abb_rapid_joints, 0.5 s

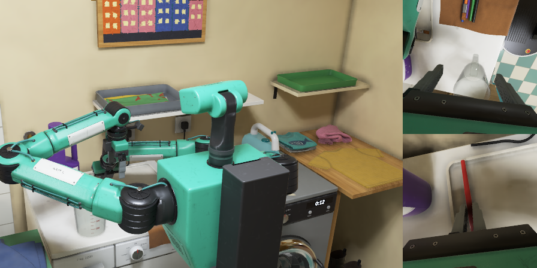R joints 80 -4 -87 63 48 -76 72, 744 133 35, 55 0 -84, -2 -100 -1, 11. L joints 102 46 -80 123 102 -100 -12, 467 172 225, 10 0 -100, -100 1 -10, 101. Torso joints 582. Base. Camera -1005 691 991, 80 -47 -38, -49 -87 5
T_ROB_R: MoveAbsJ [80.2,-4.1,-87.3,62.8,48.4,-76.1,72.3], vmax, fine, tool0;
T_ROB_R: g_MoveTo 11.1;
T_ROB_L: MoveAbsJ [102.2,45.7,-79.8,122.6,102.0,-99.9,-12.4], vmax, fine, tool0;
T_ROB_L: g_MoveTo 101.2;
Set_torso [581.8];
Set_base [0.0,0.0,0.0];

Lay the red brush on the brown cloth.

T_ROB_R: MoveAbsJ [80.3,6.2,-86.6,75.8,51.6,-71.9,61.3], vmax, fine, tool0;
T_ROB_R: g_MoveTo 8.3;
Set_base [0.0,0.1,0.0];
